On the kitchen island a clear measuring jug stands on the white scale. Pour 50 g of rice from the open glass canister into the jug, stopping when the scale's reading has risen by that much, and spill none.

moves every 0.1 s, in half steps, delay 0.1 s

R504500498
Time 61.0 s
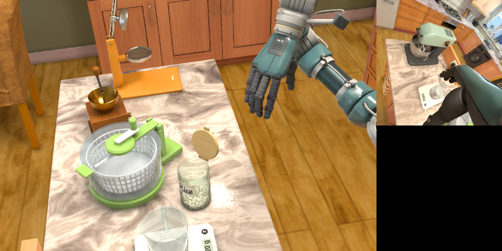C538 R542662476499600500439499421096t515488623i521606624m504606625r487607622l472604602e568672551

Rt500499499i500502499
R501498498t500492497i500509496m500505498r500503499
R501498498t498485492i500517490m500513493r500510495l499505497
Rt499480487i500522484m500520486r500516490l499511492
Rt501483486i500518486m500515488r500517488l498518484
Rt501489490i500511490m500510491r500511491l499514487
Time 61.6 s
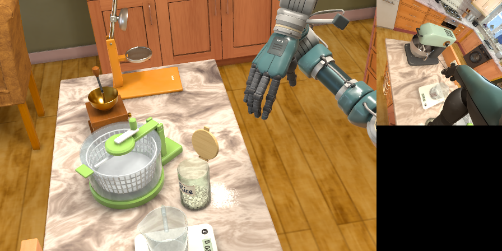C538 R542662476499600500439499421096t514474617i521620618m504618619r487615617l471609599e567672551

Ri500505495m500506495r500507493
Rr500506495l499504495
Ri500500499m500503498l499503496
R494512498494504494500r500503498e500518507
R482530498486512482500e500534512
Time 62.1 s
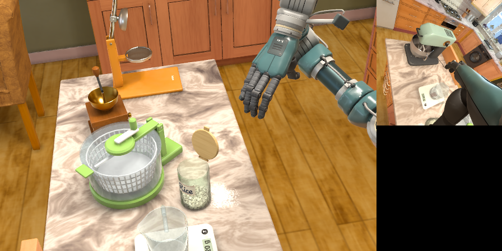C538 R542662476499600500439499421096t515464607i521630607m504629609r487629606l470623586e568672551

R469550500478518472500e491562514
R462562497472524466500e498570518
R461568494470528462500
R464570496471528460500e536550532
R468570499471530460500e547540534
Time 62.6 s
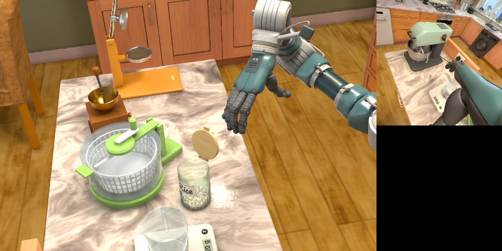C538 R535675475522595477426501432096t515463607i521630607m504630608r487631605l470624585e569685556

R468572499472532461500
R469572500473532460500
R471572501473532460500
R472570499475534461500
R477570499478536460500
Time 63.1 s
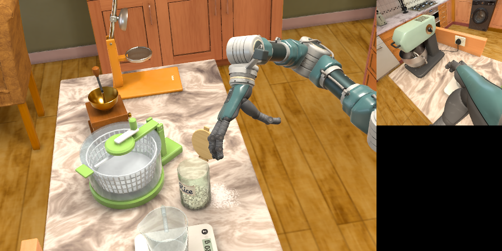C538 R527692474543572446413516453096t515463607i521630607m504630608r487631605l470624585e581692563

R480568502478536460500
R485568502478536460500
R486566503481536459500
R489566503482538461500
R493566503485538460500
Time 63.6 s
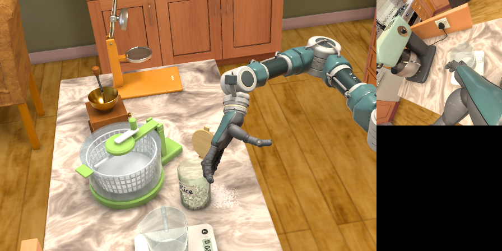C538 R522708474543545421411538473096t515463607i521630607m504630608r487631605l470624585e590694567

R498564503488538459500
R501562506490540460500
R504562509490542460500
R510560514494542461500
R514558516498542461500
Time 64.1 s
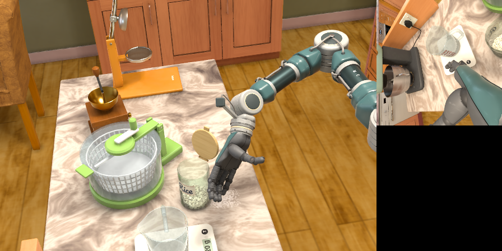C538 R519726475520518404428569498096t515463607i521630607m504630608r487631605l470624584e597691568

R518554521502542466500
R519548526506540471500
R520544532511540479500
R521540537516538486500
R519534545521536497500
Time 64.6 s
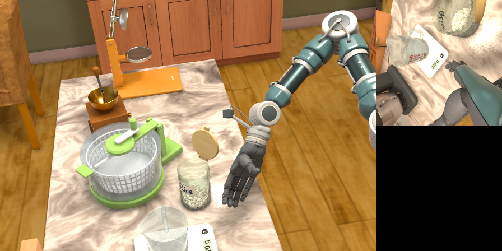C538 R522739482488518402454586522096t515463607i521630607m504630608r487631605l469624584e602673566

R514528549525534506500
R509524553526530514500
R504520554526526523500
R496516554526522530500
R492516554523518535500
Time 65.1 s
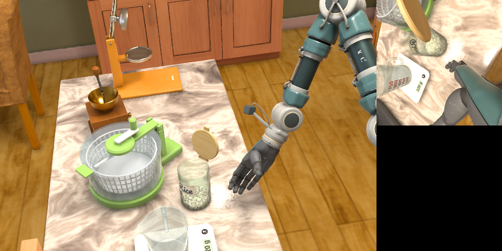C538 R525747496459535415458575551096t515463607i521630607m504630608r487631605l469624584e594645549

R486516555520516539500
R485514554519512541500
R480514554518510542500
R475514551514508545500
R472516548512506545500
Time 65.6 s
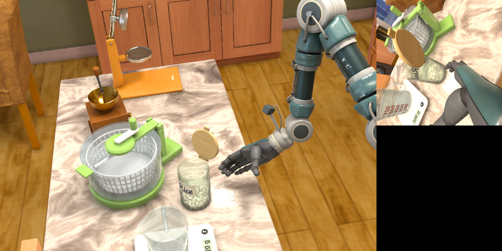C538 R521751510440532427445550567096t515463607i521630607m504630608r487631605l469624584e580650547

R470516547512504545500
R467516548512502545500
R467514545510502544500
R468514539508500540500
R471512534505498534500
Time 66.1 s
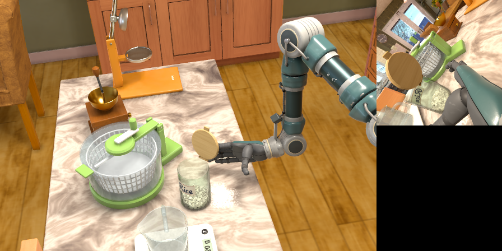C538 R512755525428510432433514573096t515463607i521630607m504630608r487631605l469624584e570671552

R482506522502498523500
R493502507
hold
R501498498
Rt500501500i500499501m500499501r500498501l500499501
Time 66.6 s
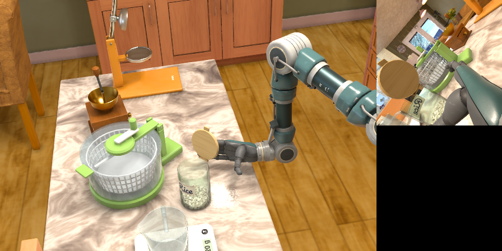C538 R508756529428500431431500572096t515463607i521630607m504630608r487631605l469624584e564680551

R489502488502498501500t500506505i500494505m500493505r500493506l502494507
R473508469502496501500t500512510i500488510m500488510r500488510l502490511
R457512452500492500500t500511509i500488510m500488510r500488509l502489510
R448512444501490498500t500509506i500488508m500489508r500489508l501495504
R450508445501492498500t500506503i500493504m500494503r500494504l500496503
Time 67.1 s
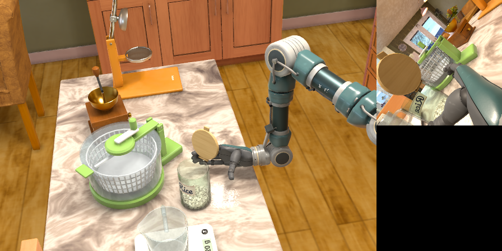C538 R502758524430499429429500570096t515473615i521620616m504620617r487621613l472615595e562682551

R457504449500496500500t500505502i500496502m500496502r500496503
R466500460t500502502i500501500m500499500
R474500470t500502501i500495503m500496502r500499500
R486498482t500495498i500499501m500500501
R496500491t500501500
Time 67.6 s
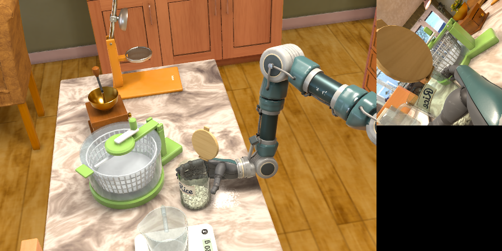C538 R491759513432500426426500568096t515480619i521614620m504613621r487614618l472611598e559686549

Rt500511503i500495501m500498500
Rt500503501i500501499m500500499
hold
Rm500502500
hold
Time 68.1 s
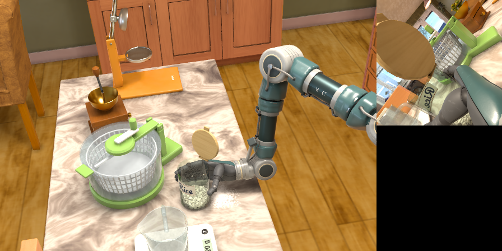C538 R490759512432500426426500568096t515483620i521611621m504612621r487614617l472611598e558686549

R504496498
hold
hold
hold
Rt500502502i500498502m500496502r500498502l500496503
Rt500504503i500496503m500495503r500496503l500495504
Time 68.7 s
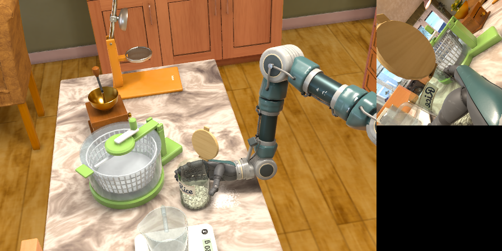C538 R491759511432500426426500568096t515481619i521613620m504614621r487614617l472611598e559686549

Rt500505503i500495503m500495503l500495504
Rt500506503i500492503m500495502r500494503l500496503
Rt500507502m500494501r500494502l500495503
Rt500506502i500496502m500495501r500494501
Rt500507502m500495501r500495500
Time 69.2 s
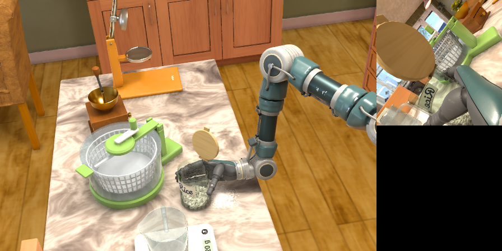C538 R491759512432500426426500568096t515487623i521605624m504606625r488607621l472604602e559686549

Rt500507501i500495501m500495500r500496500
Rt500504501r500495500
Rt500498500i500499501m500496500r500495500
Rm500495500r500495500
Rm500495500r500501500l500503498
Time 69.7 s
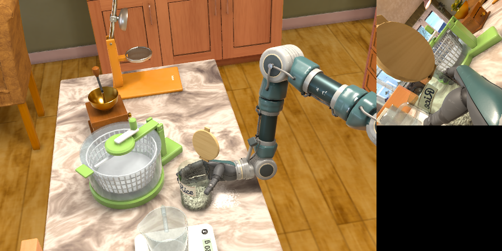C538 R491759511432500426426500568093t515493624i521601625m504599625r488599622l472602604e559686549

Rm500495500r500501500
Rt500502501i500499501m499500500r500499500l500503498
Rt500519503i500490502m500496500l500502499
Rt501537503i500481503m500492500r500496501
R501498498t502548500i499475503m501488499r500494501
